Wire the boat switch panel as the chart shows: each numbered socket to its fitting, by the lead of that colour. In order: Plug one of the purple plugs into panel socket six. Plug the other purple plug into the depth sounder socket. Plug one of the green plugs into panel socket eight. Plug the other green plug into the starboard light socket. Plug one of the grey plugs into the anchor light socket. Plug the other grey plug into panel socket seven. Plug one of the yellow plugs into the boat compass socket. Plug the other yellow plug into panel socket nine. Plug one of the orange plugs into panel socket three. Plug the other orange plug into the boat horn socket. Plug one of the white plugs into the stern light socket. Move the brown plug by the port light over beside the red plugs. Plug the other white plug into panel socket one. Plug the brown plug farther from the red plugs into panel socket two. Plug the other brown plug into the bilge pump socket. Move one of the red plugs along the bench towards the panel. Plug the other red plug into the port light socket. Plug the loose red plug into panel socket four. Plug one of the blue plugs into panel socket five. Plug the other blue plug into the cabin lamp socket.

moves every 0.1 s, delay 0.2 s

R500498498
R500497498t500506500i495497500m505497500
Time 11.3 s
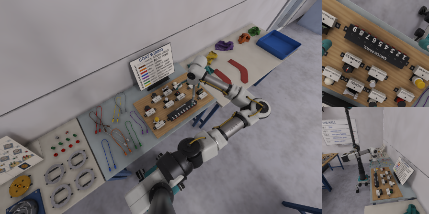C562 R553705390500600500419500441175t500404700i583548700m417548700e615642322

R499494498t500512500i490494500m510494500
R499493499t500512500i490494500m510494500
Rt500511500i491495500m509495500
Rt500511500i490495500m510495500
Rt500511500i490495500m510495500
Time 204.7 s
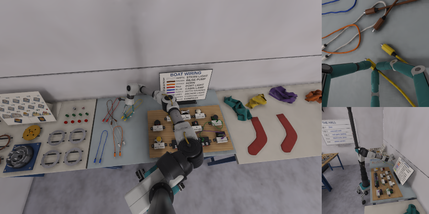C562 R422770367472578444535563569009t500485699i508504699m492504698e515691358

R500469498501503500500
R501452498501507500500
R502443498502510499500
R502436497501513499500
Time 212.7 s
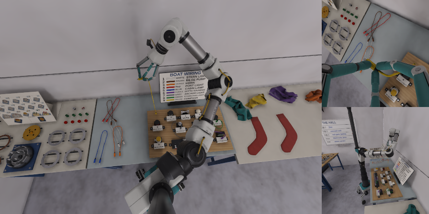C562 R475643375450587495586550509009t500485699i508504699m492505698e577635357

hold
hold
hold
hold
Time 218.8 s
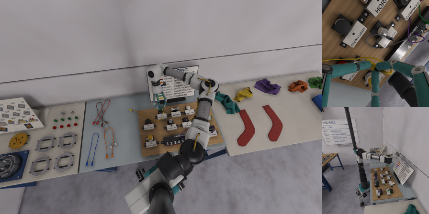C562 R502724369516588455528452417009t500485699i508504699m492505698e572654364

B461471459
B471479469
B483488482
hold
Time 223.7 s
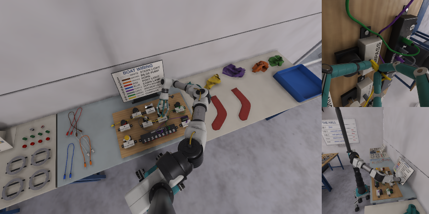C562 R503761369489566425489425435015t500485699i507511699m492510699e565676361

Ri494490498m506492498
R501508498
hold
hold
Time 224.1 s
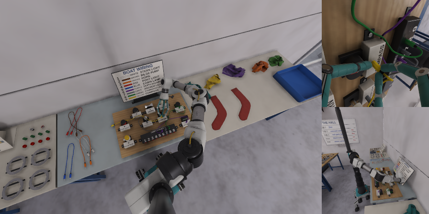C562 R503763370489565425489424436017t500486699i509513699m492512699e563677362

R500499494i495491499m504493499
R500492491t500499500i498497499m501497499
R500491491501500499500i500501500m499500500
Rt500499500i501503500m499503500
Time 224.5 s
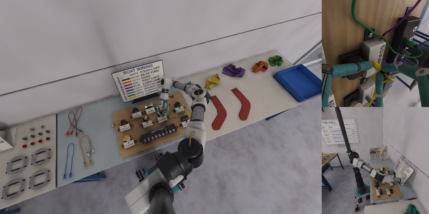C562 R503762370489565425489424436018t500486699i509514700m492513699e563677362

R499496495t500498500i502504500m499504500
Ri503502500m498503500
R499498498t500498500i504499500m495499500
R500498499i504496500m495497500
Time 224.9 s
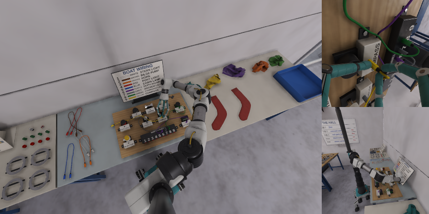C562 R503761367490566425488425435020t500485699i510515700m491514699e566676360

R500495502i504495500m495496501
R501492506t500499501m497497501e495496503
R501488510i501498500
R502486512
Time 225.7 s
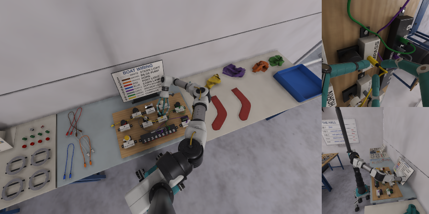C562 R504756371490566426488425435024t500482700i516510700m484510700e564673361

R500499498
hold
R501499498
R502499499
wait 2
R500499498
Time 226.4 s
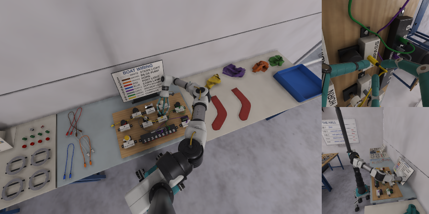C562 R504756371490566425488425435024t500482700i515510700m484509700e564673361

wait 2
R500487498t500501500i500499500m501499500
R498475498501499500500
R489461495505497500500
R476456492508494499500
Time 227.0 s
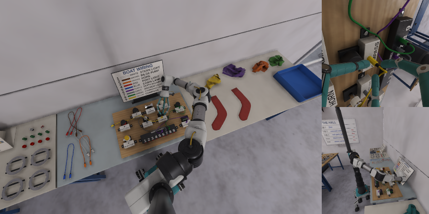C562 R504756371490566425488425435023t500482700i516509700m484509700e565673361

R458462487511491499500
R444473484512490499500
R435485481513490499500
R432492480513490500500
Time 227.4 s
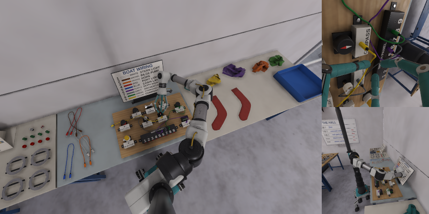C562 R498743370494571430491430429022t500483700i516509700m485508700e565666362

R432495480513490500500e453492511
R432497480513490501500
R432497480514490501500
R432498480514490502500
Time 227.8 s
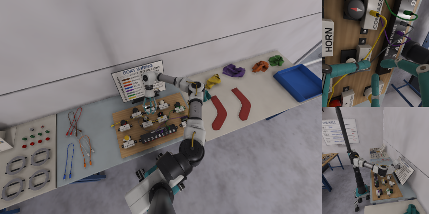C562 R476741365503581442500442419022t500483700i516509700m485508700e552664366

R432497480514490503500
R432497480513490503500
R432497480513490503500
R433498479513490503500
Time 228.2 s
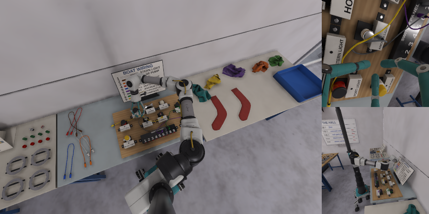C562 R454741360508589456512455411022t500483700i516509700m485508700e533662368

R433498480513490504500
R433498480513490505500
R433498480513489505500
R434499480513489505500
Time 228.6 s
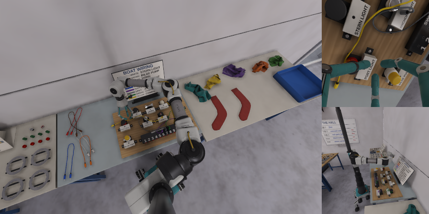C562 R431741354509595471524469408022t500483700i516509700m485508700e513659366

R435504480513490506500
R439512481513490506500
R451524484512491506500e460504477
R465533488510492505500
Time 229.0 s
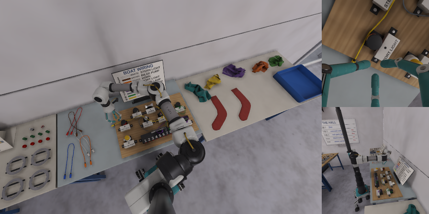C562 R409741349507599486537484408022t500483700i516509700m485508700e493657359

R482535493508494504500
R493530496505496503500
R499518498
hold
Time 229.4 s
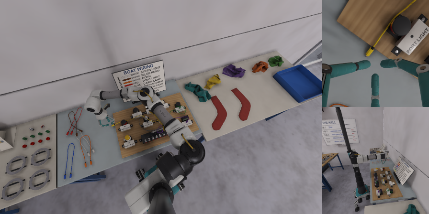C562 R396750346503600497546496411022t500483700i516509700m485508700e481660352

R500501499
hold
hold
hold
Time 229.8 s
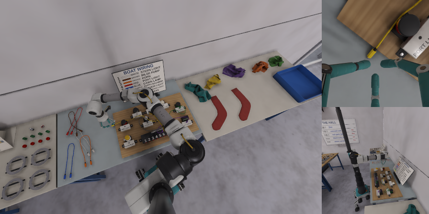C562 R395756346500600500548500412022t500483700i516509700m485508700e481662352

R500499499
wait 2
R498511502500505500500
R496524504500510500500
R495537505500513500500
R495541503501512500500
R496536502501509501500
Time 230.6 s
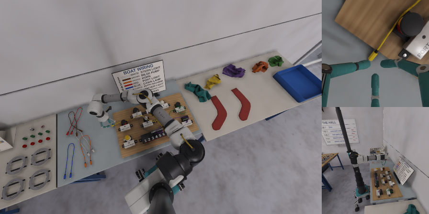C562 R394761348501600500542499409022t500483700i516509700m485508700e480664351

R498528500
R499516499
hold
R501502499
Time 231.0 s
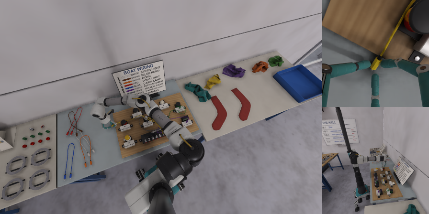C562 R393773348500600500533500406022t500483700i515509699m485508700e478671348

hold
hold
hold
hold
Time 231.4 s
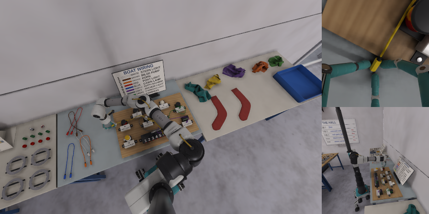C562 R393774348500600500533500406021t500483700i514508699m485508700e478672347

Rt500504500i499499501m503499500
Rt500506500i497498501m505497500
Rt500506500i496497501m505497500
Rt500501500i499499500m505497500
Rt500500499i500499499m505497499
Rm506497499
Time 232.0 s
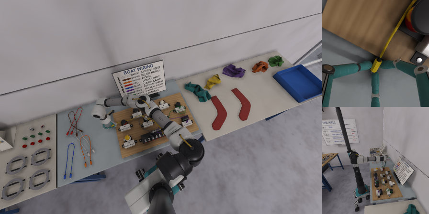C562 R393774349500600500533500405015t500487700i512508701m489507700e478672348

Rt500507498i493495498m505497498
Rt500512497i487492496m507495497
hold
Ri490492496m507493496
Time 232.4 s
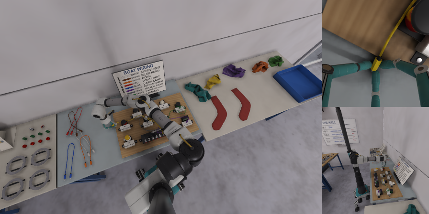C562 R393774349500600500533500406012t500486700i512507700m492505700e478672348

hold
Rt500510497i491491496m508492496
Rt500511496
Ri491491496
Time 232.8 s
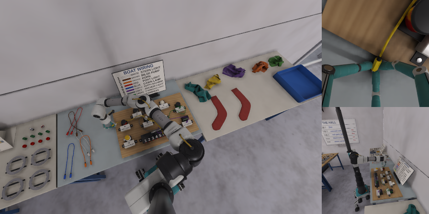C562 R393774349500600500533500406009t500488700i509507700m493506699e478672348

Ri491490495
R500494499m508491496
R500487500i490490495
R503482507
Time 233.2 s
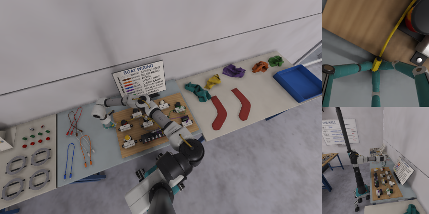C562 R393774349500600500533500406009t500488700i509507700m493505699e478672348

R508483518t500512496i490490495
R513488530i490489495m508491495
R516493538m509490495
R516497541t500513496
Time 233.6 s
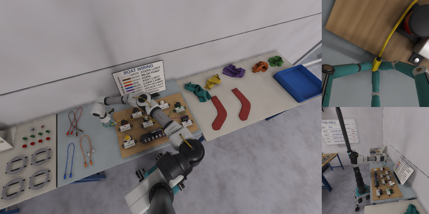C562 R394770351500600500533501406009t500487700i509507699m493505699e479670350

R516500540500501500500i489489495
R513503533
R510508523
R505508512
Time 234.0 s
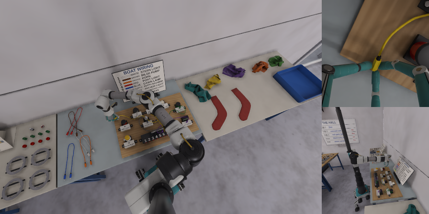C562 R399769364500600500533500405009t500487700i509506699m493505699e484670353

R502506504
Rt500514495i490489495m508490496
hold
R501499499
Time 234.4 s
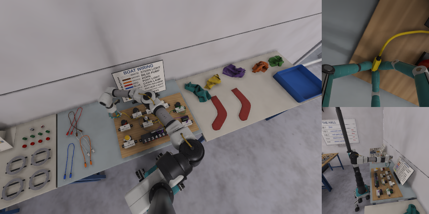C562 R401771371500600500532500405009t500487700i509506699m493505699e485671353

hold
Rt500510497i492491497m505492497
Rt500503499i497497499m502497499
Rt500499500i501500500m499500500
Rt500499500i501501500m499501500
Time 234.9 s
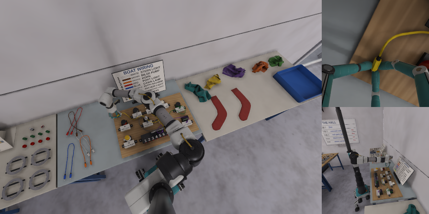C562 R401771371500600500532500405009t500487700i509506699m493505699e485671353

Rt500499500i502501500m498501500
Rt500498500i502501500m498501500
Rt500495500i505502500m493503500
hold
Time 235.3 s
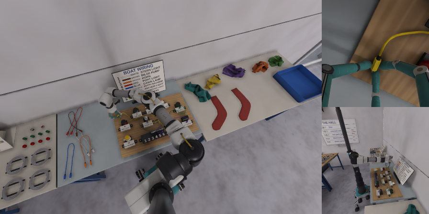C562 R401771371500600500532500405013t500485700i511508700m491506699e485671353

hold
Ri502500500
Ri502500500
hold
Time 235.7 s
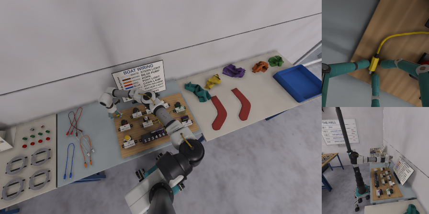C562 R401771371500600500532500405024t500480700i515509700m485509699e485671353

Ri501500500
hold
R500498498i499500500
R500492498t500501500
R500485498
R500476497
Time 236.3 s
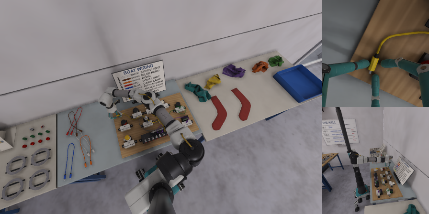C562 R401771371500600500532500405025t500480700i516509700m485509699e485671353

R501469496
R502466494
R504465494
R503470494
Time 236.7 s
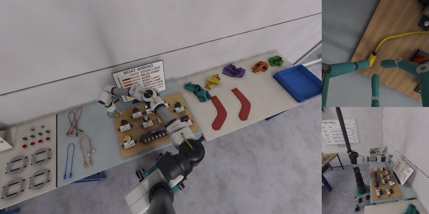C562 R402764370500600500532500405024t500481700i516509700m485509699e487668355

R502475495
R501485496
hold
R500497498
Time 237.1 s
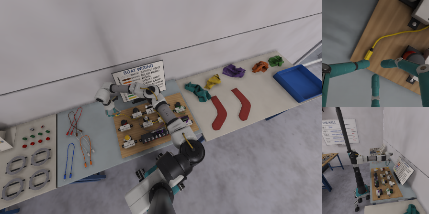C562 R403754369500600500532501405024t500481700i516509700m485509699e489662357

R500498498
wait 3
R502500500501493502500
R505500501503485504500
R507501502504480507500
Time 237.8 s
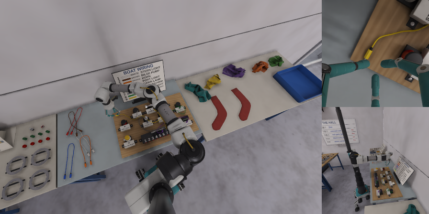C562 R403753369500600500532500405024t500481700i516509700m485509699e489661357

R507501503504478508500
R507501503503478508500
R506501503503478507500
R507501503503478507500
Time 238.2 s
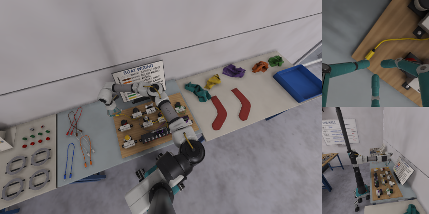C562 R404754370494600503547505412024t500481700i516509700m485509699e496660360

R507501503504478507500
R507501502504478507500
R506501503504478507500
R506502503503478507500
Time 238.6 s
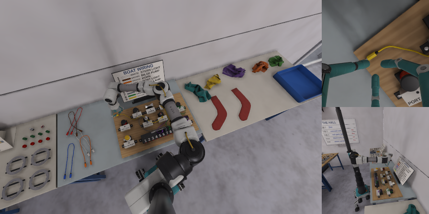C562 R406754371484599504569514429024t500481700i516509700m485509699e504661364

R506502504503478508500
R507502503503478508500
R507501504504478508500
R507501503504478507500
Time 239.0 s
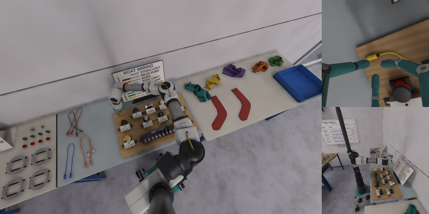C562 R407755373475597502584523450024t500481700i516509700m485509699e512664366

R506501504504478507500e521509502
R506501505503478508500e519509502
R506502504503478508500e519512501
R506502504503478508500
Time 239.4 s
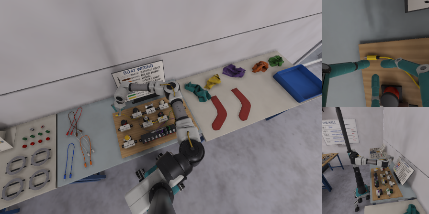C562 R408756374466594499591532474024t500481700i516509700m485509699e519667367

R506502504504478508500
R506501505504478508500
R506502504504478507500
R505501505504478507500
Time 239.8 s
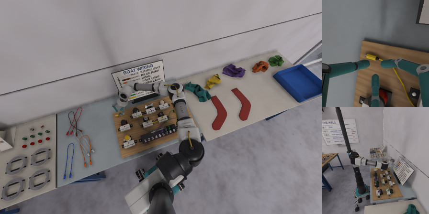C562 R410756376459591492591541500024t500481700i516509700m485509699e525670367

R505502504503479507500
R503501502502485505500
hold
R500499499501498501500
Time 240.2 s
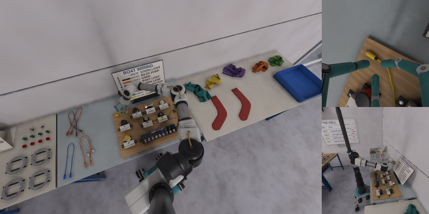C562 R411757377455588486585547522024t500481700i516509700m485509699e529675366

hold
hold
hold
R494508496498501507500
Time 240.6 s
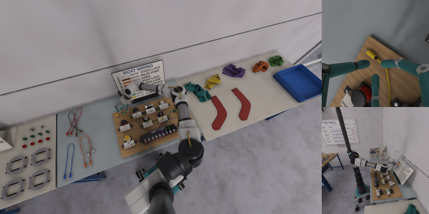C562 R412757377453587482581550531024t500481700i516509700m485509699e530676366

R487519493495502514500
R483529491493503519500
R483531493493503520500
R487529494496503515500
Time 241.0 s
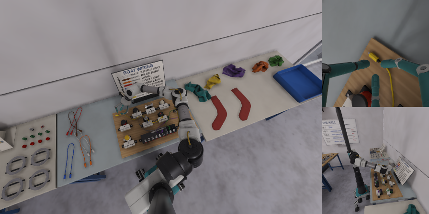C562 R409761376446582480577558528024t500481700i516509700m485509699e531680365

R492526496498502508500
R496516497
hold
Rm499501501
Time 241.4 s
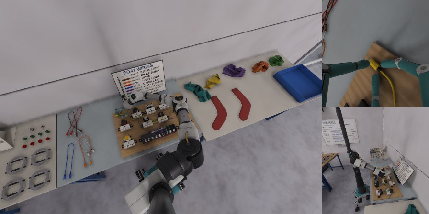C562 R403770374433571478567570522024t500481700i515509700m485509699e533694359

Ri501502500
Ri502503501
Rm499503502
Rt500506500i487495498m513495498
hold
Ri489496498m510496498
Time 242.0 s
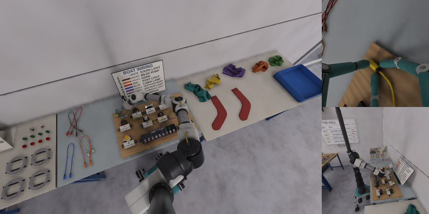C562 R403771375433571478567571522022t500481700i515507699m485507699e532696359

Ri494499498m507499498
Rt500501499
Rt500502498
hold
